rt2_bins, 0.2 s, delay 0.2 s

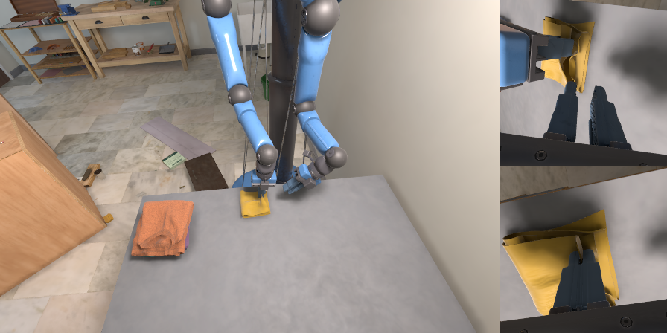R 417 193 835, 11 -8 -99, -60 79 -13, 2. L 370 294 890, 44 -56 -71, -43 56 -71, 18. Base. Camera 893 529 1643, -53 -42 -73, -57 82 -6

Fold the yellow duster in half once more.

0 127 129 127 127 127 128 244 127 129 128 128 128 128 206 128 128 128
